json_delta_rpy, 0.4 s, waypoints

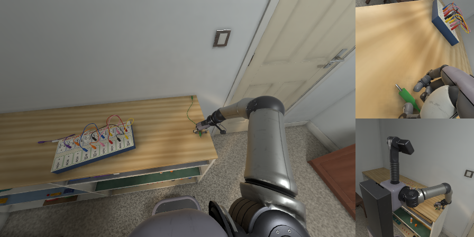R 497 -209 7, 0 1 -100, 10 100 1, 13, tips 14 21 90, 14 57 92, 5 37 62, -8 34 55. Base. Head -8 52. Camera 126 -13 672, 61 -8 -79, -14 -99 0

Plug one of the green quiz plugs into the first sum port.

{"arm": {"position": {"x": -0.1, "y": 0.4, "z": -9.3}, "rotation": {"roll": 0.0, "pitch": -0.1, "yaw": 0.0}, "grip": 0.07, "thumb": {"thumb_x": 1.0, "thumb_y": 5.0, "thumb_z": 0.0}, "index": {"index_x": 1.0, "index_y": -5.0, "index_z": 0.0}, "middle": {"middle_x": 0.0, "middle_y": 0.0, "middle_z": 0.1}, "ring": {"ring_x": 0.0, "ring_y": 0.4, "ring_z": 0.4}}, "base": {"forward": 0.0, "left": 0.1, "turn_left": 0.0}}
